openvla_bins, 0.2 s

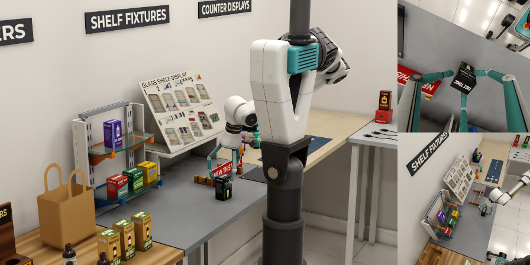R 94 178 2215, -15 91 39, -64 21 -74, 61, tips 0 -37 199, 32 19 199, -32 18 199. Base. Camera 837, -1 -96 -27

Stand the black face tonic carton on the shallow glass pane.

128 128 128 128 128 128 79 128 130 128 126 126 128 130 127 128 128 128 128
